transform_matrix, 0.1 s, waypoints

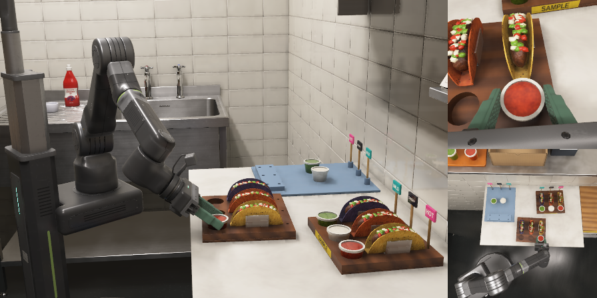R 47 -694 41, 62 -46 -63, -59 -80 0, 54. Base. Camera -702 -1663 561, 60 75 -27, 78 -63 -2
matrix: 0.506 -0.595 0.625 0.047 -0.372 -0.804 -0.464 -0.694 0.779 0.002 -0.628 0.041; gripper: 0.054
base: 0.000 0.000 0.000

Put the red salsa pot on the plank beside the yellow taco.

matrix: 0.505 -0.592 0.628 0.047 -0.370 -0.806 -0.463 -0.694 0.780 0.002 -0.626 0.041; gripper: 0.067
base: 0.000 0.000 -0.001
